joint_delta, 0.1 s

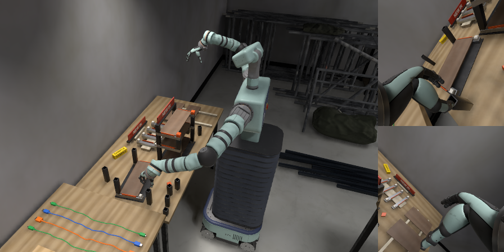R joints 85 88 -47 109 120 -103 76, 467 -308 549, 0 0 -100, 100 0 0, 81, tips 13 -10 103, 18 89 104, 3 90 105. L joints 26 82 -48 78 114 -37 -18, 451 520 152, -6 2 -100, -96 28 7, 43, tips 12 -11 104, 18 -68 105, 3 -67 105. Torso joints 311. Base. Camera -115 1465 1336, 27 -77 -59, -94 -34 1

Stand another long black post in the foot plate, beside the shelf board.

R500500500501500500500500 L509531446537417587620500t500500500i500500500 B500500500
